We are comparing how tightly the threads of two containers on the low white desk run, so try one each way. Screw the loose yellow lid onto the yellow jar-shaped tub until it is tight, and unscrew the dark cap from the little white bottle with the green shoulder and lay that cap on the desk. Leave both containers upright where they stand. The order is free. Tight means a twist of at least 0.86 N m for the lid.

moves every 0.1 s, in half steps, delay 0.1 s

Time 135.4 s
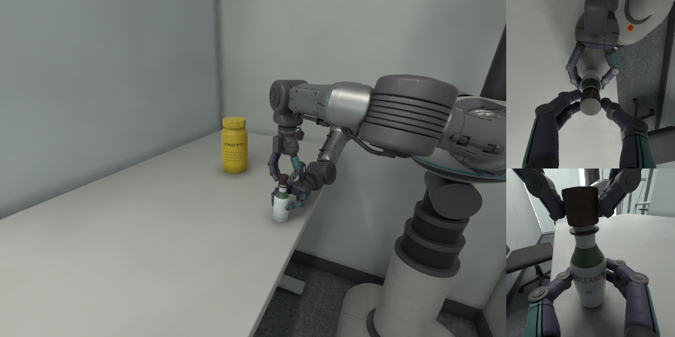C523 R515573373431514429428500569026t500480596i508517597m492517596e576536437 L515556373500600500575500434018t500516596i508486597m492487597e543513325

Lt500499500i500505500m500501500
Lt500494498i500504499m500505498
Lt500485494i500510496m500512495
Lt500478488i500515492m500517492
L500500500500496500500t500477488i500516492m500518492
L500500500500472500500t500477488i500517492m500518492
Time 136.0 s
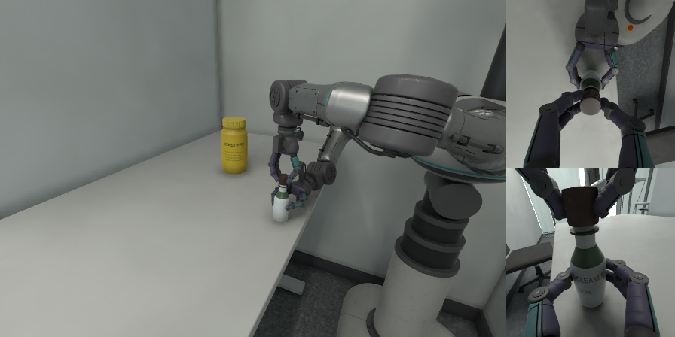C523 R515573373431514429428500569026t500480596i508517597m492517596e576536437 L515557373500600500575500434013t500513596i508488597m492489597e543513325

L500498500500444500500t500478488e498506499
L502498501500416500500
L500498500500398500500
L500498500500388500500
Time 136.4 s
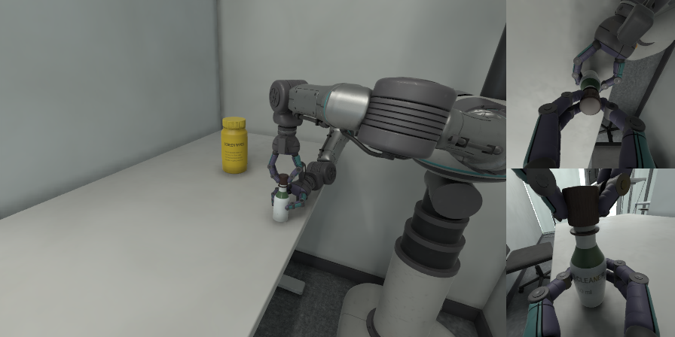C523 R515573373431514429428500569026t500480596i508517597m492517596e576536437 L515556373500600500597500475013t500513596i508488597m492490597e542514325

L500498500500386500500
L500498500500386500500
L502498501500386500500
L502498501500386500500
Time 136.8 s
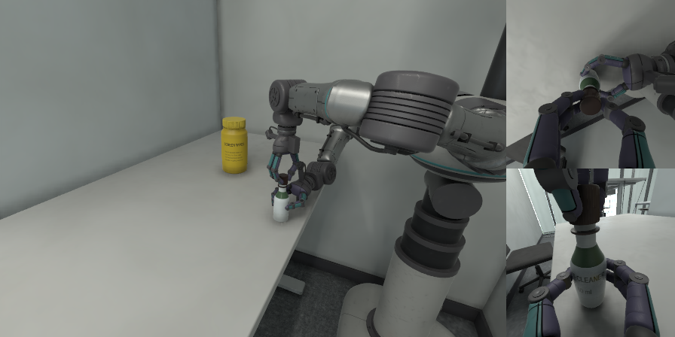C523 R515573373431514429428500569026t500480596i508517597m492517596e576536437 L515556373500600500589500545013t500513596i508488597m492489597e543512325

L500498500500386500500
L500498500500386500500
L500498500500386500500
L500498500499386502500
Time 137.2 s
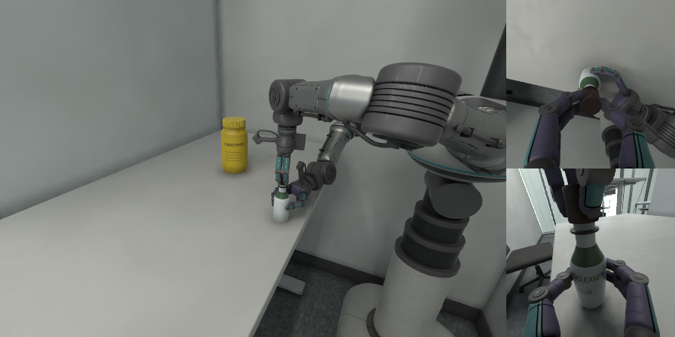C523 R515573373431514429428500569026t500480596i508517597m492517596e576536437 L515556373500600500517500598013t500513596i508488597m492489597e543510325

L500498500499386502500
L502498501502386501500
L502498501502386501500e501500498
L500498500500386500500
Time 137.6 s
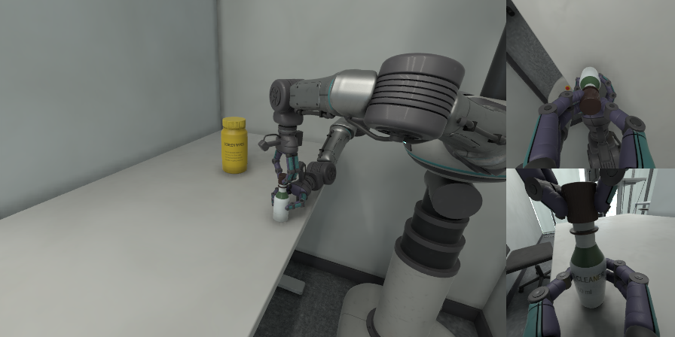C523 R515573373431514429428500569026t500480596i508517597m492517596e576536437 L515556373499600500439500579013t500513596i508488597m492489597e544508326

L500498500500386500500
L500498500500386500500
L500498500500386500500
L500496500500386500500
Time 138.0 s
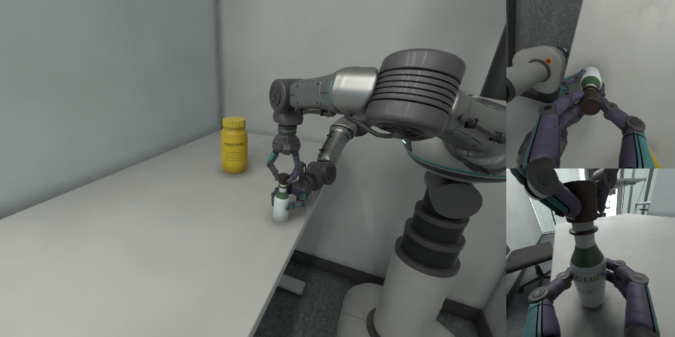C523 R515573373431514429428500569026t500480596i508517597m492517596e576536437 L515556373500600500400500509013t500513596i508488597m492489597e544507326

L501498498500386500500
L501498498500386500500
Rt500533480i500473486m500473487 L500498500500390500500
L500496500500416500500
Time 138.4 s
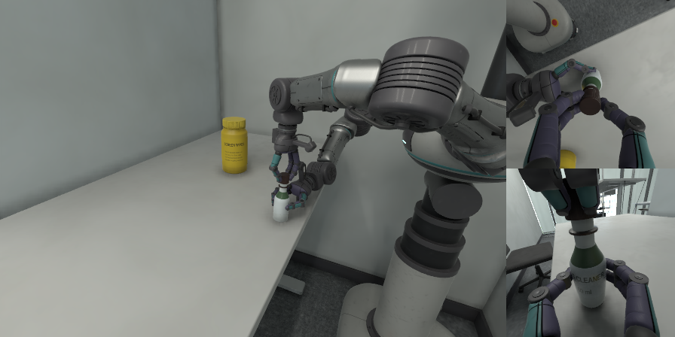C523 R515573373431514429428500569026t500480596i508517596m492517596e576536437 L515556373500600500426500432013t500513596i508488597m492489597e545505327

L500494500500446500500
L500494500500474500500
hold
hold
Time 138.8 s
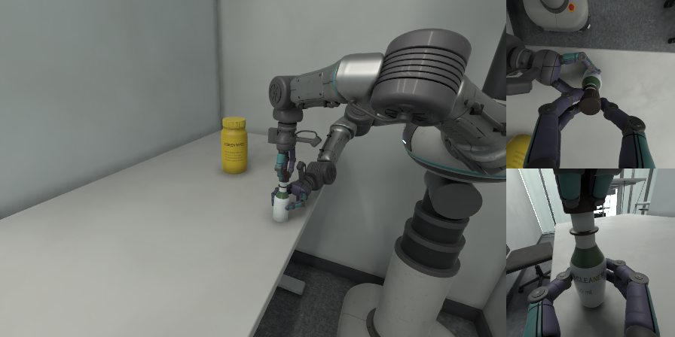C523 R515573373431514429428500569026t500480596i508517596m492517596e576536437 L515555373500600500454500411013t500513596i508488597m492489597e545503327

L497478482
L492462458
L484490424
L473532408502500501500
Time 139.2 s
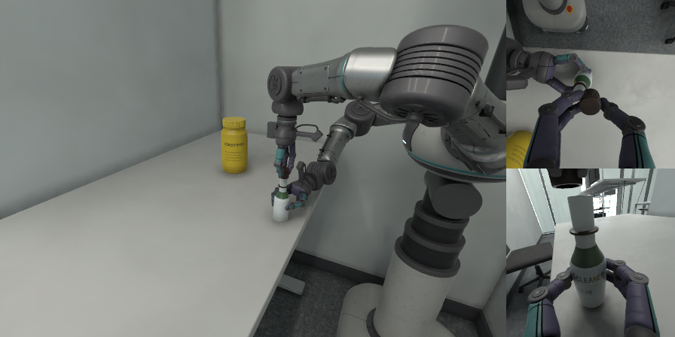C523 R515573373431514429428500569026t500480596i508517596m492517596e576536437 L513550367500600500453500412013t500513596i508488597m492489597e547502325

L444558433
L418566473
L409564509
L414562528
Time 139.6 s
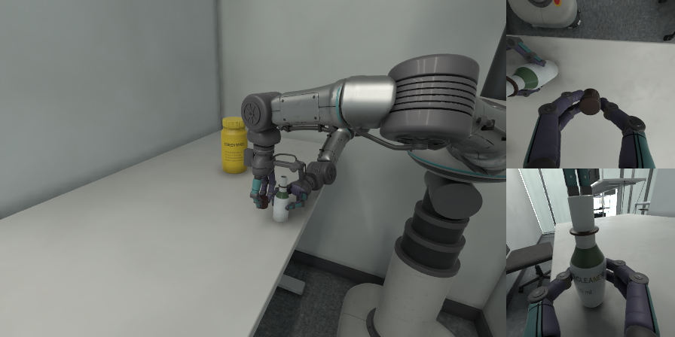C523 R515573373431514429428500569026t500480596i508517596m492517596e576536437 L500562356500600500453500411013t500513596i508488597m492489597e546509321

L443564527
L470564515
L488550505
L497536501
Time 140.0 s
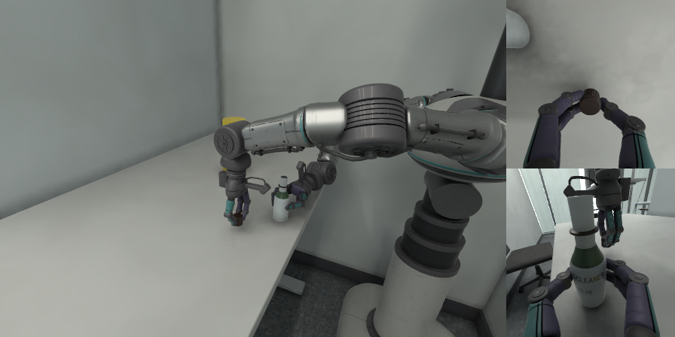C523 R515573373431514429428500569026t500480596i508517596m492517596e576536437 L490576360500600500453500412013t500513596i508488597m492489597e538517336

L500518500
hold
L500500500
hold
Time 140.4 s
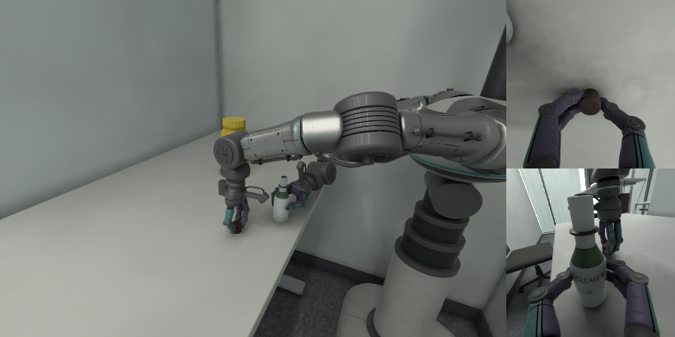C523 R515573373431514429428500569026t500480596i508517596m492517596e576536437 L489579360500600500453500412013t500513596i508488597m492489597e537520337

Rt500527487i500479491m500479491 Lt500484492i500514494m500514494
Rt500510497i500492498m500492498 Lt500494498i500505498m500505498
Rt500499500i500500501m500500501 Lt500501500i500499500m500499500
Ri500501500m500501500
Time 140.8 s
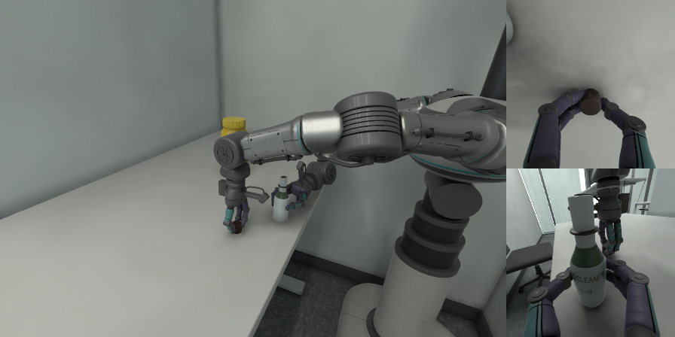C523 R515573373431514429428500569027t500479596i508518597m492518596e576536437 L489579360500600500453500412014t500514596i508488597m492489597e537520337

Li500499500
Rt500500499i500500499 Lt500500499i500499500m500499500
Rt500498500i500502500m500502500 Lt500502500i500497500m500497500
Rt500494500i500507499m500507500 Lt500507500i500493500m500491500
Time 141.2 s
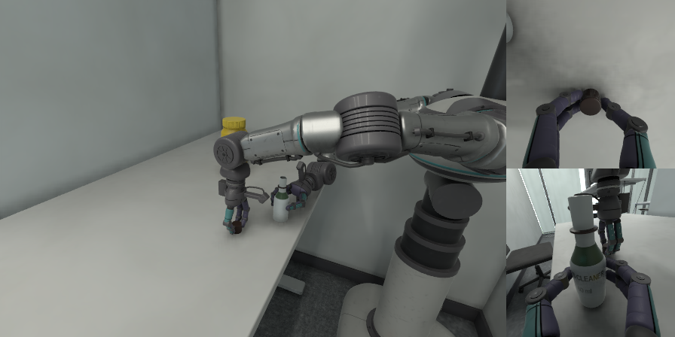C523 R515573373431514429428500569032t500477595i508520597m492520596e576536437 L489579360500600500453500412018t500516596i508486597m492487597e537520337

Rt500494500i500507500 Lt500507500m500492499
Rt500497500i500505500 Lt500504500m500495499
Rt500500501m500502500 Li500498500
Rt500501500
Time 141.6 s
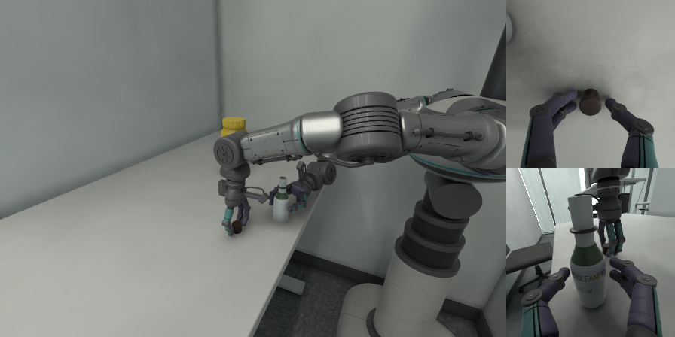C523 R515573373431514429428500569043t500472596i508526597m492526597e576536437 L489579360500600500453500412030t500522596i508480597m492480597e537520337

Rt500501500
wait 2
R522490522t500497500i500504500m500504500 L502470497t500503500i500496500m500496500
R545478542504500498500t500493500i500507500m500507500 L505442487500500504500t500507500i500493500m500493500
R561448550512500488500t500490500i500510500m500510500 L517426459502500517500t500510500i500490500m500490500
R567420544521500480500t500489500i500511500m500511500 L530422432503500530500t500511500i500488500m500488500e555460386
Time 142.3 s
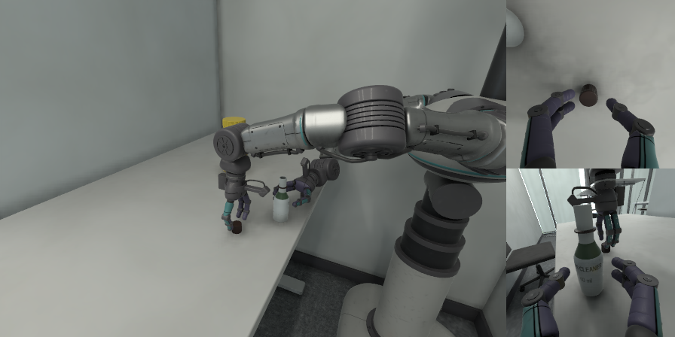C523 R519571377431515429428500570047t500470596i508529597m492529597e577532443 L490573359498600500453499412036t500524596i508477597m492477596e539517334

R567408537527500474500t500491500i500509500m500509500 L544420433503500539500t500509500
R562410529528500472500m500506500 L553422457504500544500
R551422523526500476500 L555432509505500540500
R539440516520498482500 L551442548505500535500
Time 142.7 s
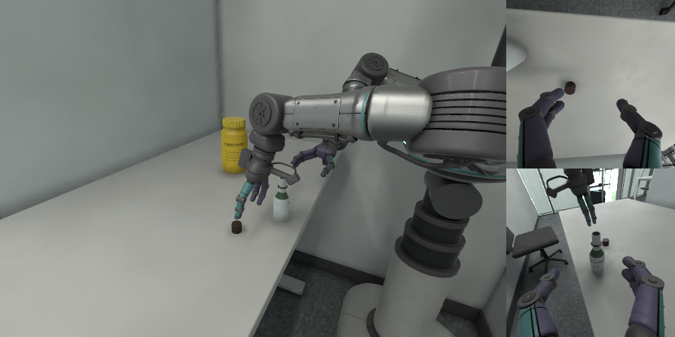C523 R532553385436538434428500570070t500459596i508540597m492540597e585501449 L497557347472596503455490411058t500535596i508466597m492466597e552511310

R521464512511500490500 L542454559502500529500
R507486504 L534464550501500522500
L518480529500500512500
L506492510
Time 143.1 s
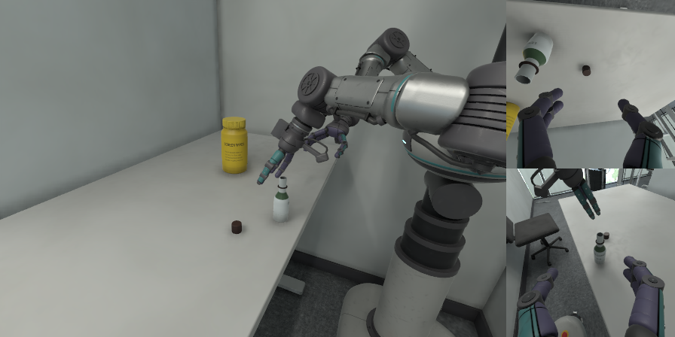C523 R538545388439550438428500570071t500458596i508541597m492541597e592489447 L506546357452588505458482411059t500536596i508465597m492465596e556509307

hold
hold
hold
hold
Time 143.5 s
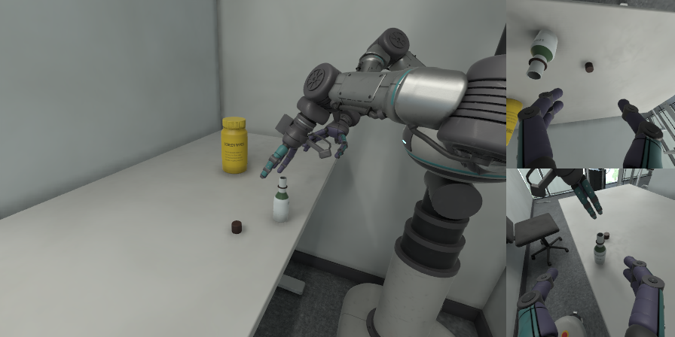C523 R538545388439550438428500570071t500458596i508541597m492541597e592489447 L507545358450587505459481411060t500536596i508465597m492465596e556509308

hold
hold
hold
hold
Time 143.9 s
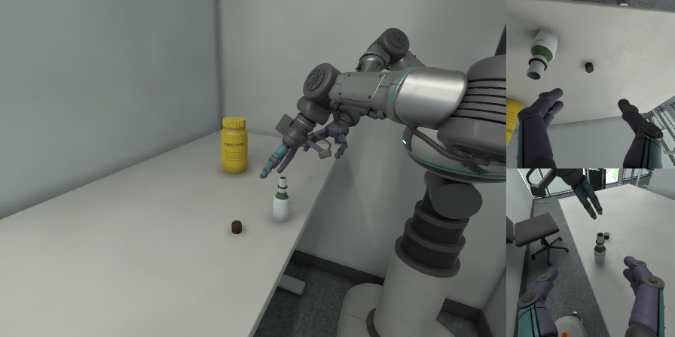C523 R538545388439550438428500570071t500458596i508541597m492541597e592489447 L507546358451587505459482411060t500536596i508465597m492465596e556509308

hold
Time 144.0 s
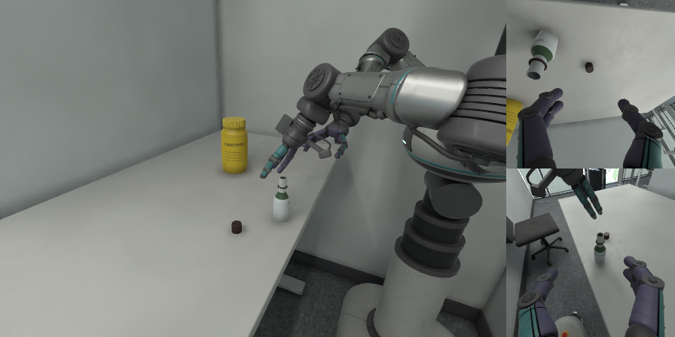C523 R538545388439550438428500570071t500458596i508541597m492541597e592489447 L507546358451587505459482411060t500536596i508465597m492465596e556509308

hold
hold
hold
hold
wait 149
done
